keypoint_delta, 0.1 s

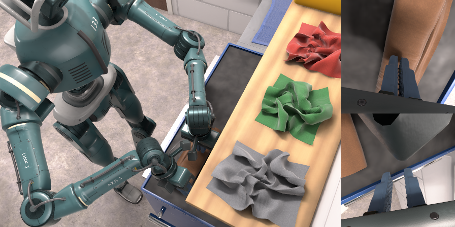R -57 940 280, 40 88 -24, 77 -47 -44, 19. L -14 988 439, 0 100 1, -87 0 50, 4. Base. Camera 1417, -10 86 50, 99 12 0

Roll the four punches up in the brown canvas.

R500500500500500500500500500 L508503495497500502505499498 B500500500
